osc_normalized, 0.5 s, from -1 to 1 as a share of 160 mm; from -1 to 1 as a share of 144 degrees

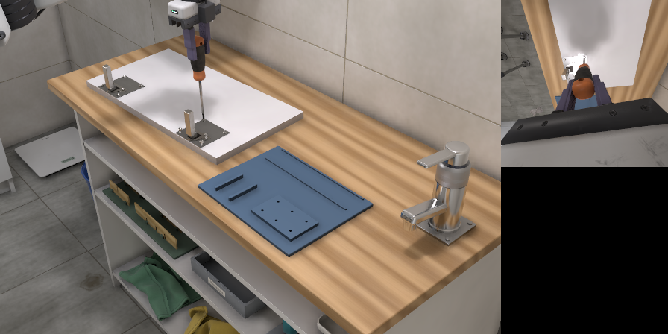R 803 304 198, 0 0 -100, 87 49 0, 31. Camera 481 -944 778, 27 78 -57, 94 -35 -4

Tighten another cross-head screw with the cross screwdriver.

[0.015, 0.024, 0.000, -0.001, 0.001, 0.435, 0.61]
